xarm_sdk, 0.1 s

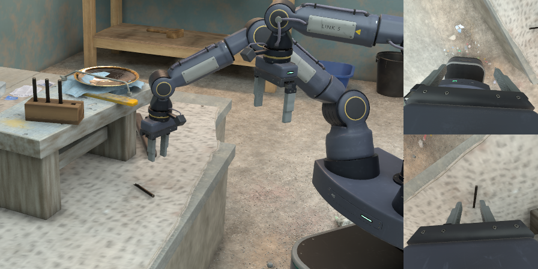R 564 -430 134, 1 -6 -100, 93 37 -1, 40. L 443 -42 394, 0 0 -100, 0 -100 0, 110. Camera 1256 1070 878, -45 -81 -38, -88 47 4
right.set_servo_cartesian([563.7, -430.1, 133.7, -179.5, 3.4, 111.5])
right.set_gripper_position(308)
left.set_servo_cartesian([443.5, -42.4, 393.5, -180.0, 0.1, 0.0])
left.set_gripper_position(850)

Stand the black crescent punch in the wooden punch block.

right.set_servo_cartesian([581.0, -433.8, 102.0, -180.0, 3.9, 105.1])
left.set_servo_cartesian([443.3, -42.4, 393.5, -180.0, 0.0, 0.0])
